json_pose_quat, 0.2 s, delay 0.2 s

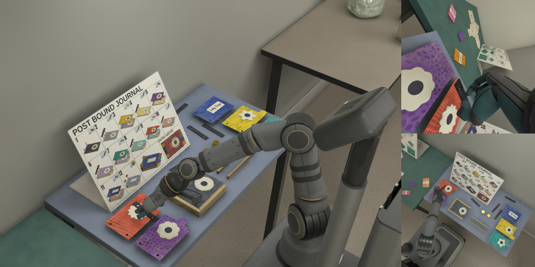R 475 220 79, 48 -8 -87, 17 99 1, 6, tips 15 25 90, 16 50 92, 6 38 52. Base. Camera -249 972 1264, 45 -62 -64, -80 -61 4
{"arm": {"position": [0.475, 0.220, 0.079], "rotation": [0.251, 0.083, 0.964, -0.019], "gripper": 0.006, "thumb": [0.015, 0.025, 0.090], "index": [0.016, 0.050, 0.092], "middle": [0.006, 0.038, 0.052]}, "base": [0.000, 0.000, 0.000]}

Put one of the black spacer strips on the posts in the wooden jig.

{"arm": {"position": [0.440, 0.133, 0.077], "rotation": [0.253, 0.041, 0.967, -0.010], "gripper": 0.000, "thumb": [0.016, 0.033, 0.087], "index": [0.017, 0.042, 0.087]}}
